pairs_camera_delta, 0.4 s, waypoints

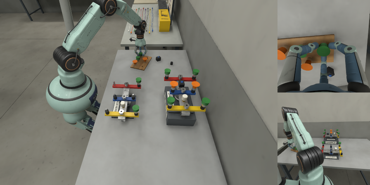R 18 -342 1258, 4 69 72, 84 -42 35, 31, tips 0 -24 146, 20 12 145, -20 12 145. Base. Camera 723, -3 -69 -73

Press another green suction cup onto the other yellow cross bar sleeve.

position x=+0 y=+0 z=-1 rotation rx=+0.0 ry=+0.0 rz=+0.0 grip=-19 thumb thumb_x=+0 thumb_y=+18 thumb_z=-7 index index_x=-20 index_y=-12 index_z=-11 middle middle_x=+21 middle_y=-12 middle_z=-11 | base forward=+0 left=+0 turn_left=+0.0
